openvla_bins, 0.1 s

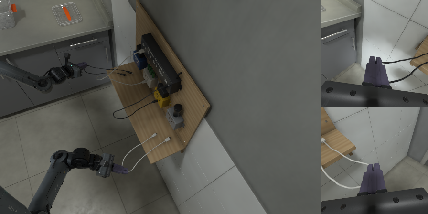R -165 294 1025, 82 38 42, -13 85 -51, 2. L -442 -242 1290, 35 -42 84, 89 43 -16, 2. Base. Camera 1055, 10 -50 -86

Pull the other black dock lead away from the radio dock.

128 128 128 128 128 128 0 128 138 124 128 126 124 0 128 128 128
